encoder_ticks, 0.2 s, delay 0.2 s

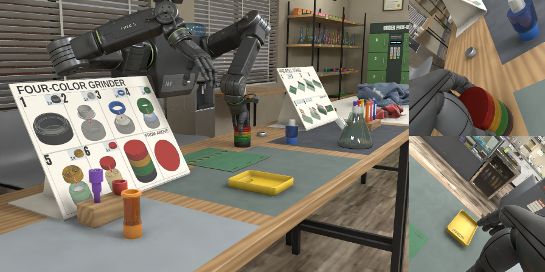R joints 68 82 -46 124 76 -81 40, 456 -341 248, 0 0 -100, 100 0 0, 81, tips 13 -10 103, 18 89 104, 3 89 105, -11 90 102, -24 88 86. L joints 112 -7 -132 99 -59 81 10, 381 34 49, 0 -1 -100, 29 -96 1, 52, tips 12 -8 104, 18 -72 105, 4 -72 105, -11 -65 102, -23 -68 92. Torso joints 649. Base. Camera 1131 -1302 319, -56 81 -18, 83 57 0
2817,2983,1524,3456,2910,1123,2499,81,13,-10,103,18,89,104,3,89,105,-11,90,102,-24,88,86,3326,1973,541,3173,1375,2967,2162,52,12,-8,104,18,-72,105,4,-72,105,-11,-65,102,-23,-68,92,649,0,0,2048

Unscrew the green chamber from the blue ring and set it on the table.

2818,2984,1525,3456,2911,1122,2499,81,13,-10,103,18,89,104,3,89,105,-11,90,102,-24,88,86,3274,2101,528,3086,1648,2888,2534,37,13,-36,99,17,-57,104,4,-65,104,-11,-64,102,-23,-68,92,648,0,0,2048
